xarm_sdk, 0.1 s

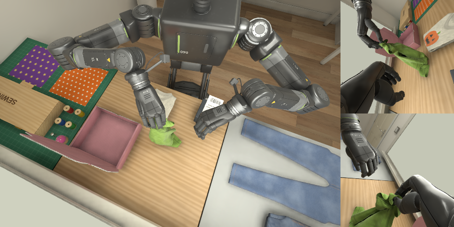R 447 -74 264, 26 18 -95, 76 57 31, 0, tips 14 47 121, 17 60 126, 3 57 125, -13 51 122, -28 54 109. L 433 96 195, 41 -5 -91, -25 95 -16, 26, tips 15 -26 125, 21 -67 126, 4 -67 126, -12 -67 122, -28 -70 110. Base. Camera 613 -1 779, -36 -8 -93, -19 98 -1
right.set_servo_cartesian([447.1, -73.6, 263.6, 161.6, 0.4, 126.5])
right.set_gripper_position(0)
right.move_thumb(13.9, 47.3, 120.9)
right.move_index(17.0, 59.5, 126.0)
right.move_middle(3.3, 57.4, 124.9)
right.move_ring(-12.7, 51.4, 121.6)
right.move_little(-28.0, 54.0, 109.2)
left.set_servo_cartesian([432.6, 95.9, 194.9, -169.8, 22.5, -161.5])
left.set_gripper_position(226)
left.move_thumb(14.8, -26.4, 124.8)
left.move_index(20.8, -67.0, 126.0)
left.move_middle(3.5, -66.8, 125.5)
left.move_ring(-12.4, -67.4, 121.5)
left.move_little(-27.7, -69.7, 109.7)
base.move(0.0, 0.0, 0.0)

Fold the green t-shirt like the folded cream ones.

right.set_servo_cartesian([447.2, -73.4, 263.7, 161.6, 0.4, 126.5])
right.move_thumb(19.0, 72.3, 106.8)
right.move_index(19.7, 37.8, 116.7)
right.move_middle(4.0, 49.0, 120.2)
right.move_ring(-12.7, 51.3, 121.5)
right.move_little(-27.9, 54.0, 109.2)
left.set_servo_cartesian([414.2, 74.0, 178.8, -171.8, 27.2, -168.9])
left.set_gripper_position(282)
left.move_thumb(14.8, -24.2, 124.3)
left.move_index(21.2, -69.1, 125.7)
left.move_middle(3.5, -68.9, 125.5)
left.move_ring(-12.4, -70.5, 121.6)
left.move_little(-27.7, -71.6, 109.6)
